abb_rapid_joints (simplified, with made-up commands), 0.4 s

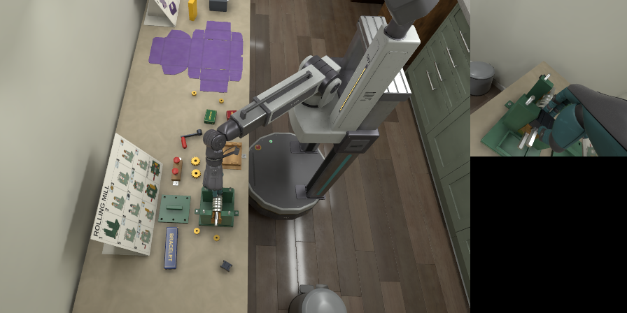R joints -37 92 98 31 -70 -55, 494 466 149, -2 1 -100, 4 100 1, 24, tips 15 30 121, 24 69 123, 6 69 123, -8 29 65, -17 31 57. Torso joints 704. Base. Camera 512 961 1370, -7 -47 -88, -100 3 6
MoveAbsJ [-37.4,92.4,98.2,30.8,-70.0,-55.2], v10, fine, tool0;
g_MoveTo 24.3;
Set_thumb [15.1,30.0,121.4];
Set_index [23.7,69.5,123.0];
Set_middle [5.9,69.3,123.1];
Set_ring [-7.8,28.6,64.8];
Set_little [-17.1,31.1,56.9];
Set_torso [704.0];
Set_base [0.0,0.0,0.0];

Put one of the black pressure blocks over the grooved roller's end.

MoveAbsJ [-37.5,94.5,100.0,30.4,-71.8,-53.9], v60, fine, tool0;
g_MoveTo 30.0;
Set_thumb [15.0,26.4,121.2];
Set_index [23.6,72.8,122.8];
Set_middle [5.8,72.6,122.6];
Set_ring [-7.8,28.6,63.8];
Set_little [-16.6,31.2,57.5];
Set_base [0.1,-0.1,0.0];
